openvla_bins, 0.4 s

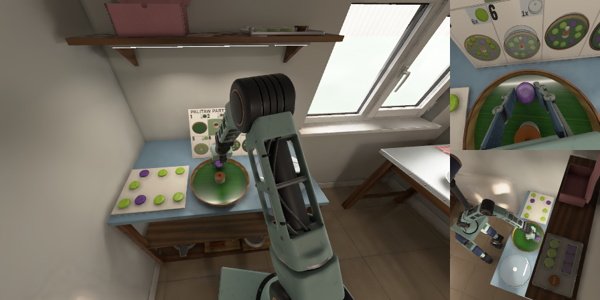R -36 69 865, -12 41 91, 96 -18 21, 47. Camera 672, 0 -75 -66

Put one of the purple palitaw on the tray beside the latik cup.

128 138 137 128 128 128 86
